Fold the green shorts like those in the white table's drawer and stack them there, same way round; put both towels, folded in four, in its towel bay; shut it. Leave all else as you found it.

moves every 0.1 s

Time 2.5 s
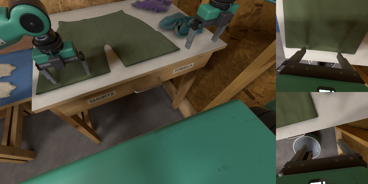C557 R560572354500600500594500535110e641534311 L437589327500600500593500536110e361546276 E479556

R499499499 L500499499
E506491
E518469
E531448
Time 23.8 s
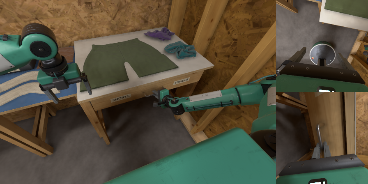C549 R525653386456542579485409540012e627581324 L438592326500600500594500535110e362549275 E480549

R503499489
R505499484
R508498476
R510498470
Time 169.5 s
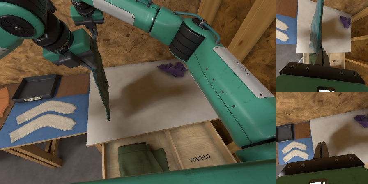C549 R450563394490588546598500521004e539543338 L463563334520588544596474507002e370557302 E494549

R502499498
hold
L502500499
hold
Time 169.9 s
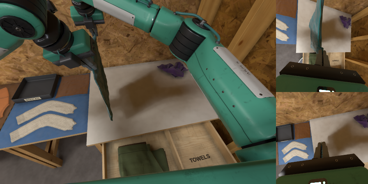C549 R450563394490588546598500521004e539543338 L463563334520588544596474507002e370557302 E494549

hold
hold
R502498498
hold
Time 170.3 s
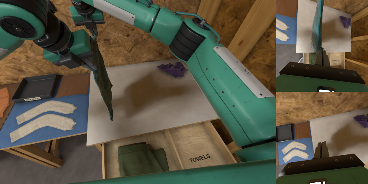C549 R450563394490588546598500521004e539543338 L463563334520588544596474507002e370557302 E494549

hold
hold
hold
hold
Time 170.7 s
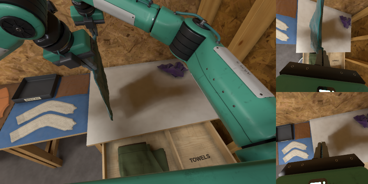C549 R450563394490588546598500521004e539543338 L463563334520588544596474507002e370557302 E494549

hold
hold
hold
hold
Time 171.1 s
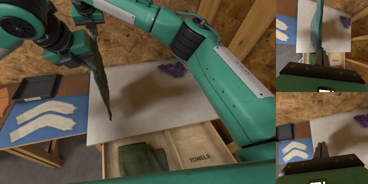C549 R450563394490588546598500521004e539543338 L463563334520588544596474507002e370557302 E494549

hold
hold
hold
hold
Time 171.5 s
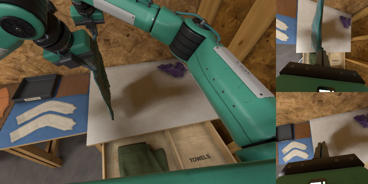C549 R450563394490588546598500521004e539543338 L463563334520588544596474507002e370557302 E494549

hold
hold
hold
hold
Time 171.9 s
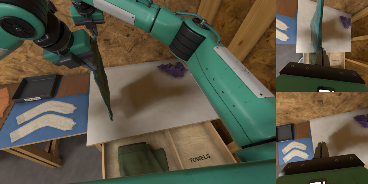C549 R450563394490588546598500521004e539543338 L463563334520588544596474507002e370557302 E494549

hold
hold
hold
hold
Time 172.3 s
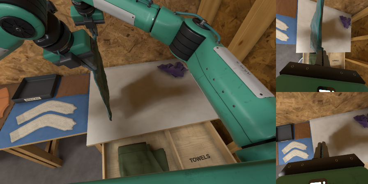C549 R450563394490588546598500521004e539543338 L463563334520588544596474507002e370557302 E494549

hold
hold
hold
hold
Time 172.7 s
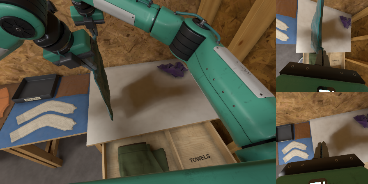C549 R450563394490588546598500521004e539543338 L463563334520588544596474507002e370557302 E494549

hold
hold
hold
hold
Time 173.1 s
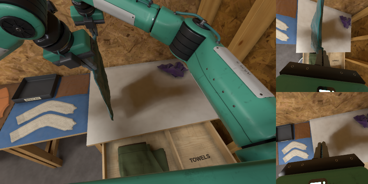C549 R450563394490588546598500521004e539543338 L463563334520588544596474507002e370557302 E494549

R498510498 L498510498
R495522497 L495521497
R493526497 L494526497
R493525497 L493525497
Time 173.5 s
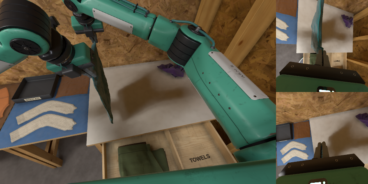C549 R447572393490588546598500521004e538547338 L461572333520588544596474507002e367562299 E494549

R494525497 L494525497e488514486
R496524497 L496524497
R501520498 L502521498
R507518499 L507517500
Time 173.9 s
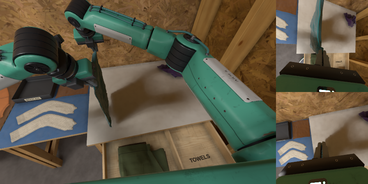C549 R446583393490588546598500521004e538554339 L459583333520588544596474507002e364568294 E494549

R511516501 L510516500
R512516501 L511515501
R514514501 L514514501
R517512502e514507503 L517512501
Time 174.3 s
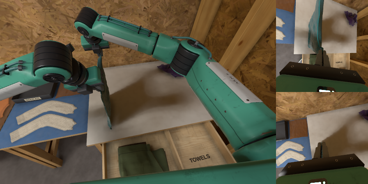C549 R451590394490588546598500521004e543559340 L464590334520588544596474507002e367572297 E494549

R520512503e518504503 L519512502
R520511502e518508502 L520512503
R520512502e515510502 L520512503
R519512503 L519512502
